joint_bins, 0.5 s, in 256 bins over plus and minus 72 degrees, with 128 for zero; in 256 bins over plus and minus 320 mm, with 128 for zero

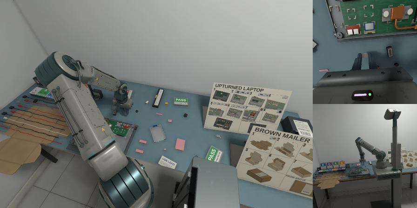R joints 33 56 -38 106 56 39 -15, 298 -436 64, 1 0 -100, 100 0 1, 19. Torso joints 606. Base. Head -74 49. Camera -55 75 815, 18 -64 -75, -96 -27 0

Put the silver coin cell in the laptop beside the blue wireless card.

114 118 139 154 139 108 127 32 128 128 128 128 128 128
